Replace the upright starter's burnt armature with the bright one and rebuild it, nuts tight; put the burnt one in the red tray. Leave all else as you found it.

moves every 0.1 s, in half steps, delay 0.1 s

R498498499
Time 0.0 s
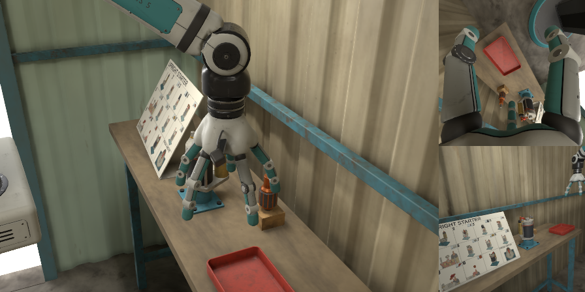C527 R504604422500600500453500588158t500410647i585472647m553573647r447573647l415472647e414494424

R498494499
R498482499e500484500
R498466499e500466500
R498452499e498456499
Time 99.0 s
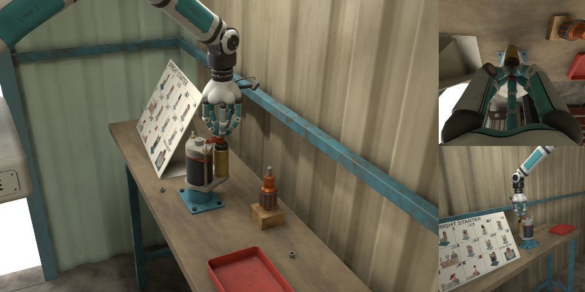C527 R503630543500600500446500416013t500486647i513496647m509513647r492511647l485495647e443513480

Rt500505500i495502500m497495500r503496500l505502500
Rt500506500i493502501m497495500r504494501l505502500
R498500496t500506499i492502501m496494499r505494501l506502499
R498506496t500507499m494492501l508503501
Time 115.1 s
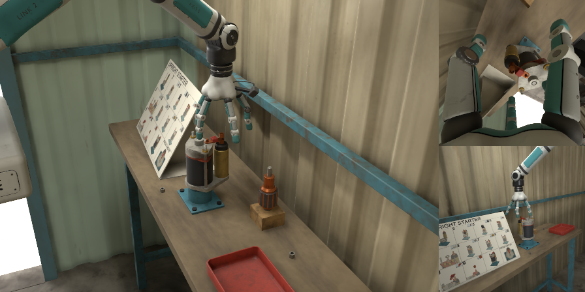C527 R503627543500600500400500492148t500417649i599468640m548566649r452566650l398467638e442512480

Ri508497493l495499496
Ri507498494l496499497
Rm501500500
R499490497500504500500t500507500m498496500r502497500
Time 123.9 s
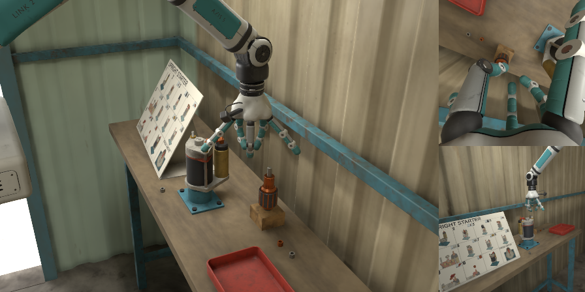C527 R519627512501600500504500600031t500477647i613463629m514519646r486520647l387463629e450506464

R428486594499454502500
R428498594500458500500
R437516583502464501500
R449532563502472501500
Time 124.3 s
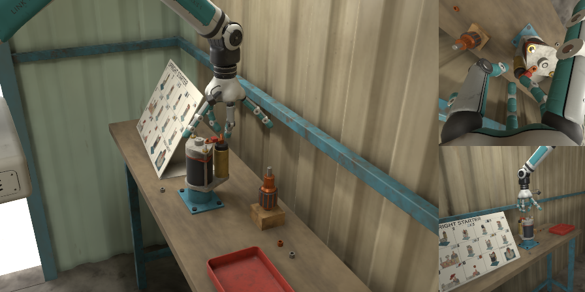C527 R504625533501600499471501596031t500477647i613463629m514519646r486520647l387463629e442505474

R468540537502484501500
R487536513502494501500t500501500r501499500
R498526499t500504500m498497501r503496500
R500512496501500498500t500506500r503495500
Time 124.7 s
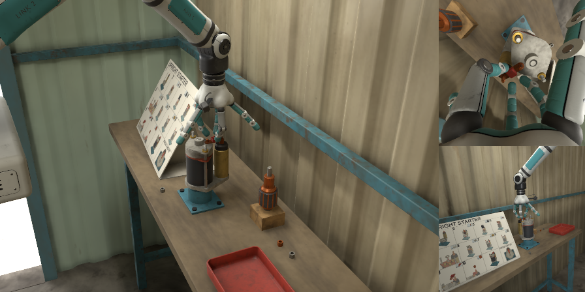C527 R498633540500600500461500592031t500477647i613463629m514519646r486519647l387463629e441510480

R499500497501500498500t500506500m497496500r503495500
Rt500506499m496495499r504495499
Rt500506499m496495499r504495499
Rt500501500m497495500r501499499
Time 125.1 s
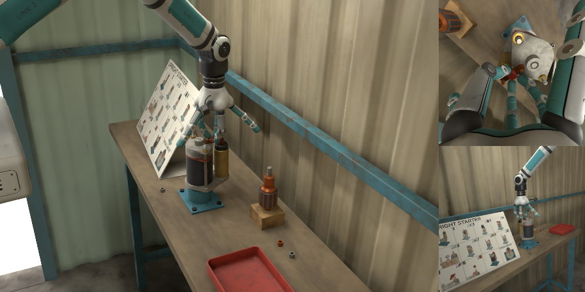C527 R498634540500600500461500592019t500484647i613463629m511515647r490514647l387463629e441511480

Rt500504498i499500501m498497498r502496498l501500501
Rt500508495i497501503m496495495r505493495l504501503
Rt500512493i493502506m495492494r507491494l506502505
Ri492503507l506502505
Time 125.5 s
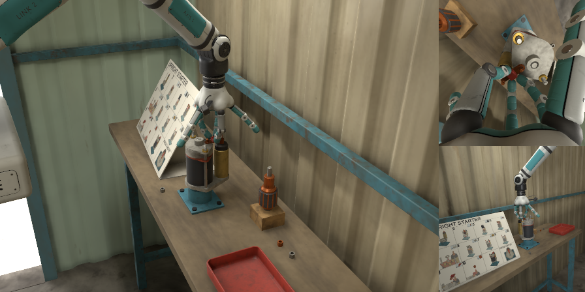C527 R498634540500600500461500592017t500484647i612464630m509514646r490514647l390464631e441511480

Rr505491495l506502505
R498484496i494502505m497492496l506502505
R498462496i494502505l506502504
R498438496500506500500i494502504l506502504
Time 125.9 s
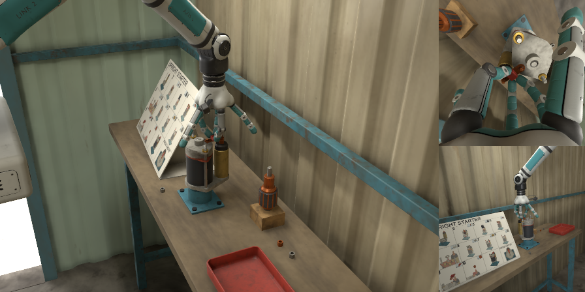C527 R498632540500600500461500592016t500485646i604466637m509514646r491514647l397466637e441511480

R499420494500516500500i497501502l506502504
R499402490500528500500i498501501r504490495l507502504
R496388483500536500500i497501502l507502504
R493384470500542500500l507502504
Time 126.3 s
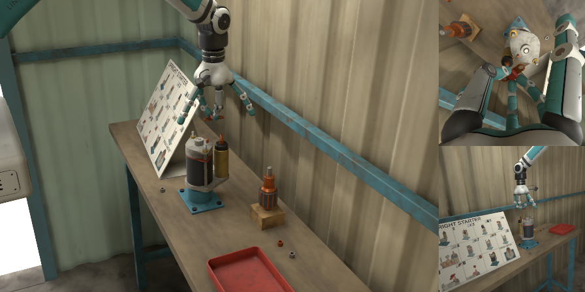C527 R498613539501600500475500597016t500485646i599468641m509513646r491514647l404469641e437502476

R491390454499546502500i496501502l505502503
R489418442499546502500
R488456432500540500500
R486508423500540500500i497501501r503490495l501500501
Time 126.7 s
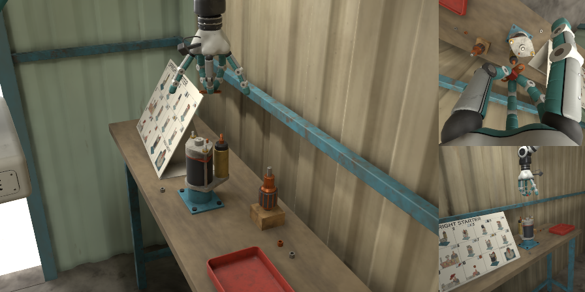C527 R496593529501600500509500600016t500485646i594469643m509513646r491513647l410471645e430489466

R485554422499548502500
R487586431499552502500i496501502
R490602444500552500500
R491610454500550500500
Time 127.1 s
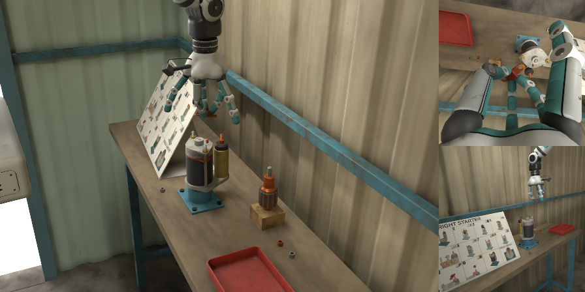C527 R493607514500600500544500590016t500485646i591470644m509513646r491513647l410471645e429485460

R491612461500548500500
R494614468500544500500
R494616475501540498500
R495618478501528498500
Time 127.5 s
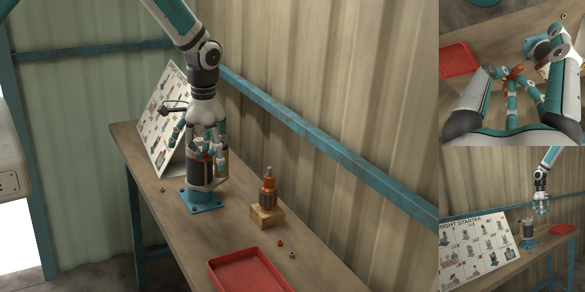C527 R492632507500600500573501569016t500485646i590471645m509513646r491513647l410471645e437493464

R495618481500516500500
R497616486
R497616489
R498606492
